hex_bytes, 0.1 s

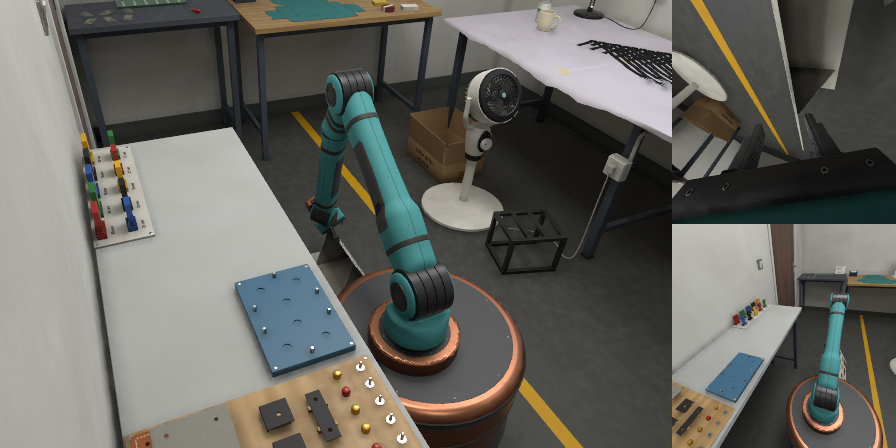R 44 1326 1730, 20 75 63, -79 50 -35, 56. Base. Camera 1632, 2 60 80, 100 -4 0

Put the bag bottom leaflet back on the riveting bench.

8008008008008008007ED800800800
